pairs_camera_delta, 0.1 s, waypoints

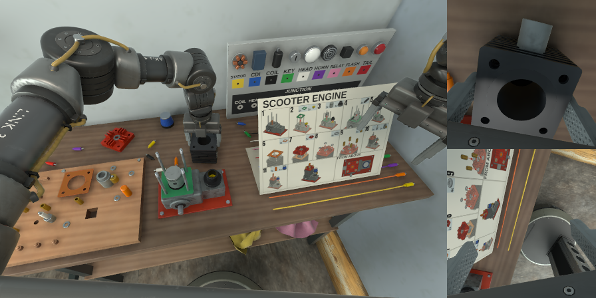R 358 -18 446, 0 61 79, 62 62 -48, 110. L -68 -24 733, 0 61 79, 100 2 -2, 91. Base. Camera 608, 0 -61 -79

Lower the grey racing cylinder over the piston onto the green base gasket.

R: position x=+1 y=+1 z=+0 rotation rx=+0.2 ry=+0.0 rz=+0.0 | L: position x=+0 y=-35 z=-62 rotation rx=+0.0 ry=-5.7 rz=-7.2 grip=-13 | base forward=+1 left=+0 turn_left=+0.0
